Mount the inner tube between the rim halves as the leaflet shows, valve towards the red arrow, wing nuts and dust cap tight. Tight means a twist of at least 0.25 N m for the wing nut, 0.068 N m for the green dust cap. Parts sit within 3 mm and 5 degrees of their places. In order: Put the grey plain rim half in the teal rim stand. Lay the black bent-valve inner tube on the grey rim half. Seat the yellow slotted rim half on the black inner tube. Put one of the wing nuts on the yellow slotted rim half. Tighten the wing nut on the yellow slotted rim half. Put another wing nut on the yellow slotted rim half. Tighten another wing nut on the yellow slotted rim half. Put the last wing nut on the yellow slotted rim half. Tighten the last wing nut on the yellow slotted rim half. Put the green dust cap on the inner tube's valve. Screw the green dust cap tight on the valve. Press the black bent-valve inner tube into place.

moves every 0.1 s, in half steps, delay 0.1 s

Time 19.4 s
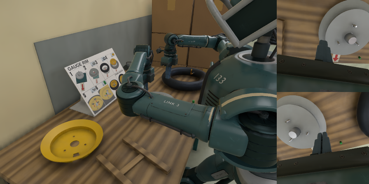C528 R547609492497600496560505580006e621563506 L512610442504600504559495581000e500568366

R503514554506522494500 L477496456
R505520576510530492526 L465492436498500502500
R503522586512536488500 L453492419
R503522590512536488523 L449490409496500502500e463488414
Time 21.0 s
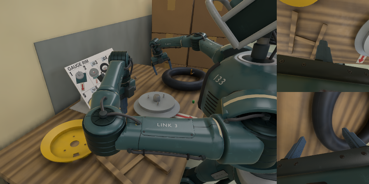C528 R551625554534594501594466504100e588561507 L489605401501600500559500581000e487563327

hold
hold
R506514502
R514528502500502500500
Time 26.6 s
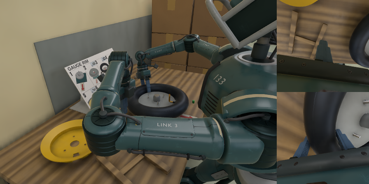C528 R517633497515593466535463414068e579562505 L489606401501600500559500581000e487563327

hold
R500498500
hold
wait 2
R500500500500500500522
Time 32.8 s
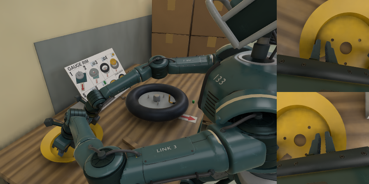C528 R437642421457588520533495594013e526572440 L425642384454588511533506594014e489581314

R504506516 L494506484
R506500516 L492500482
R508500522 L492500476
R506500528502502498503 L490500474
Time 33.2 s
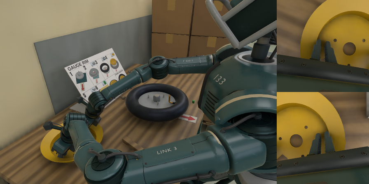C528 R438644422456588518532496595010e527572443 L425644383454588512534505594011e489582313

R506498530 L488498472
R504490530 L488488472
R504476530 L490476472
R506452530 L492454472
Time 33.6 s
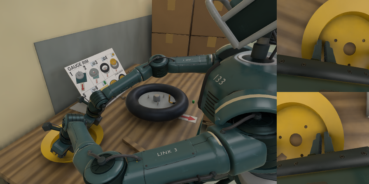C528 R439643422456588516531497595009e527571445 L425643382455588514535503594009e489581312

R512434528 L498436470
R522424526e510436532 L510422466494492502500
R534418524508504498500 L524418464
R542414522508502498500 L532414462494492504500
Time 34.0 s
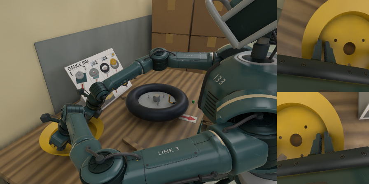C528 R442630422456588516531498595009e528559450 L428630381455588514534503594008e489575307

R546418521506502498500 L536418462494492502500
R552428519506502498500 L542426460494490502500
R558438517506502498500 L552438457
R566454517508500498500 L562456457494490502500
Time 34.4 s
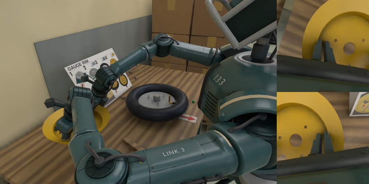C528 R451615420455588515528498596008e533547458 L439615379455588513532502595008e491569300

R572470515508500498500 L569470455494488502500
R580484513508500498500 L579486453492488502500
R586494511508500498500 L585494451492488502500
R588498511508500498500 L589498451492486502500
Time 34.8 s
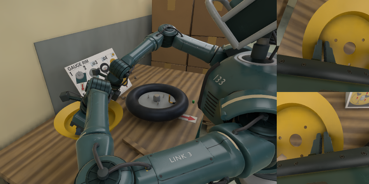C528 R466609416454588513524498597007e539541465 L455609374454588512529502596007e493567293

R590500511508500498500 L589500453492486502500
R586500511508500496500 L587500453492488500500
R580500513508500496500 L581500453492488500500
R562502515e518476512 L560500459
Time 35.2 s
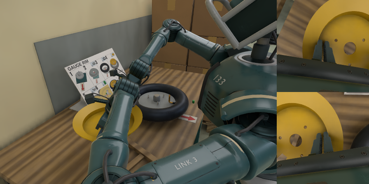C528 R484609412454588510519499598006e543537469 L475609370454588510524502597006e495567289

R542502520510504498500 L538500464490490502500
R522502524 L516500470
hold
R502500530508506498500 L494500476
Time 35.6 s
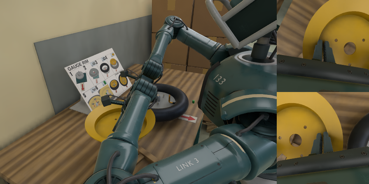C528 R492609410454588509517499599006e544535470 L483609368454588508521502598006e495567289

hold
hold
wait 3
B499499501
B498497503
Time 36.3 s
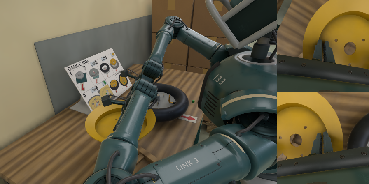C528 R492609410454588508516499599006e544535470 L483609368454588508521502598006e495567289

B496493507
B494489510
B491484514
B489481517
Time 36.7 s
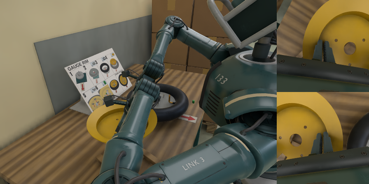C528 R494609410454588507514499599006e545535472 L486609368454588507519502598006e501567290

B486477521
B485474524
B483471527
B482469529
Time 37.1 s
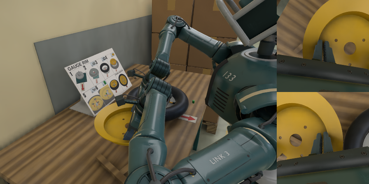C528 R499609411453588505509499600006e547535475 L494609368453588505514502599006e512567291

B481467531
B480464533
B479462534
B478461536
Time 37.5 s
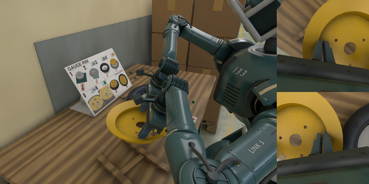C528 R508609413453588501500499600006e550535481 L507609370453588501505502600006e532567294

B477460537
B476459538
B477459537
B477459538
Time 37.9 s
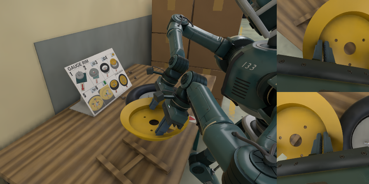C528 R519609416453588496489499599006e553535488 L522609373453588496494502600006e554567301

B477460537
B477460536
B479462535
B480464533
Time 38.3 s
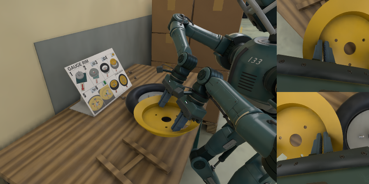C528 R530609421454588490477499597006e556535498 L539609379454588490482502598006e582567312

B481466531
B481468529
B483471527
B485475524
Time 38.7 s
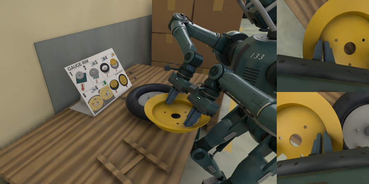C528 R538609426455588486469499595006e557535504 L551609385455588486473502596006e599567321

B487478521
B489481517
B491485514
B493489510
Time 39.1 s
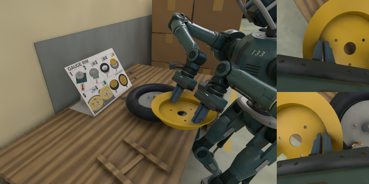C528 R543609429456588484464499593006e557535507 L557609388456588484468502595006e607567327

B496493507
B498496503
hold
hold
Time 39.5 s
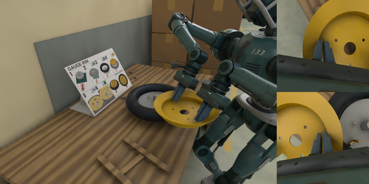C528 R544609430456588483462499592006e557535509 L560609390456588483466502594006e611567330

hold
R500500500500500500500 L500500500500500500500
hold
hold
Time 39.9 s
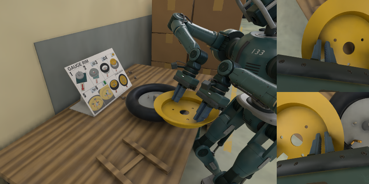C528 R545609430458588481461501592012e557536509 L559610391456588485467500594012e611567329

hold
hold
R484498532508506504500 L502498494492496498500
R471498560512508506500 L498498500490494498500
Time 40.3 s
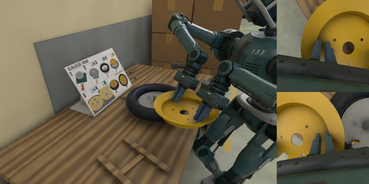C528 R545609430457588481461501592011e557536509 L559609391456588484467501594011e611567330

R459500586 L486500524
R451500601 L475500546
R447502611e519500594 L471502560492496496500
R447502615510508504500 L469500564
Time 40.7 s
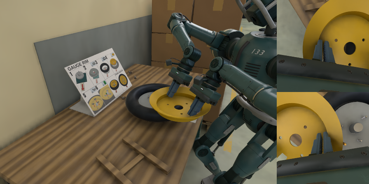C528 R538609445456588483461499592006e559536525 L554609404456588483467501594006e597567341

R447500615 L469500564e437466577
R447500617 L469500564e445466575
R445500617 L469500566e451478577
R445500617 L469502566
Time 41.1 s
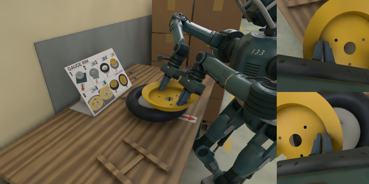C528 R531609463456588483462499592006e565539543 L546609423456588484467501594006e585563358

R445500617 L469502564
R447500617 L469502562
R449504613 L471506558
R453512603 L475514548
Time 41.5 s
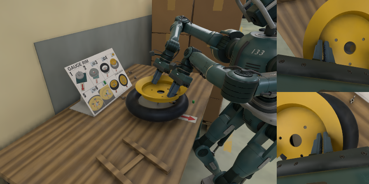C528 R524610479456588483461499592006e572543555 L539610439456588484467501594005e579562372

R465530574 L486532520
R477548546 L498550492
R484548530e492526500 L504550474
R484536528 L506540472
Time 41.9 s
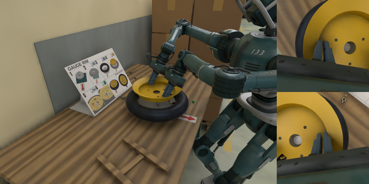C528 R521618487456588483461499592006e575550562 L536618447456588484467501594006e576566382

R484520530 L504522472
hold
L504502472
L506502472
hold
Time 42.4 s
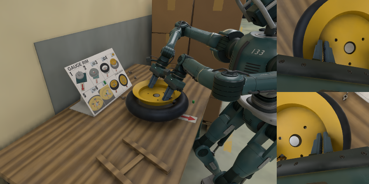C528 R520621487456588483461499592006e575552562 L536621447456588484467501594006e576567382

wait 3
R484500528 L502504472
R482502530508510504500 L500506472490496496500
hold
hold
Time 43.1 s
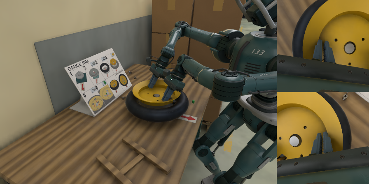C528 R520621487456588483462499592006e575552561 L536621447456588484467501595006e576568382

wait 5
R482502530
L504506474
R484506530 L504510474
R484510530 L502512474
R482512530 L502514474
R480512530 L502516474
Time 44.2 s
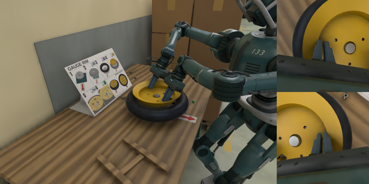C528 R521622487456588483462499593005e574552561 L536622447456588484467501595007e576568382

R480514532 L502518474
R480510532 L502516476
R480510532 L502514476
R480512532 L502514476
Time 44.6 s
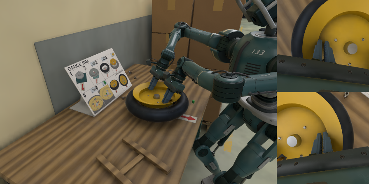C528 R521624487457588483462499592005e574553561 L536624447456588484467501594007e576569383

R480512532 L502514476
R480510532 L502516476
R480510530 L502514474
R480510530 L502514476
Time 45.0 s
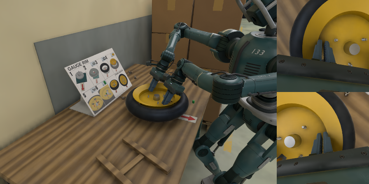C528 R521627487457588483462499592005e574554561 L536627447456588484467501594007e576570383

R480508532 L502512476
R480506532
hold
hold
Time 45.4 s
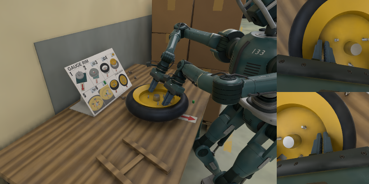C528 R521628487456588483462499592006e573555561 L536628447455588483467501594007e576571383

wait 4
R482502526 L498504482
R486500518 L496502488
R488500512 L494502494
R490500508 L492502498
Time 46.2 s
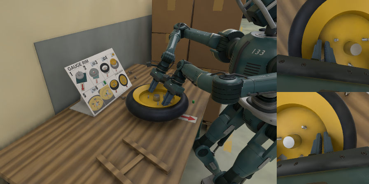C528 R521628487455588484463498593008e573555560 L536628447456588482467502594010e576571384

R490500502 L492500504
R492496498 L490498508
R494480498 L494482510e498494514
R496458498 L496460506e498486508
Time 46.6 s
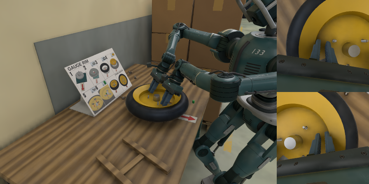C528 R521628486455588487465496594013e571554558 L534628448457588480466505594014e576571387

R496430500e510470502 L500436504e500472500
R494416502e514464504 L502422502
R494422504 L500428500
R494440508 L500448500
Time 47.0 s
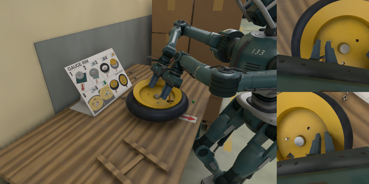C528 R521617484455589487464496593011e573549559 L534616449457588479466505594014e575565387

R492462512 L500472502
hold
hold
hold
